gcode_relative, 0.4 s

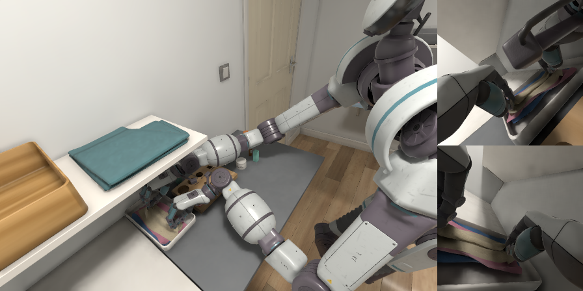R 877 119 48, 38 38 -84, 60 59 54, 0, tips 21 55 151, 29 67 153, 6 67 153. L 719 184 52, 38 37 -85, -60 -60 -53, 0, tips 21 -55 150, 30 -67 153, 5 -68 153. Base. Camera 356 604 755, 27 -78 -57, -96 -27 -9

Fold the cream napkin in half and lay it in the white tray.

T1 G91 G1 X-0.2 Y-1.0 Z7.2
T2 G91 G1 X-0.6 Y-1.9 Z7.0 A0.0 B0.0 C0.0 S0.5
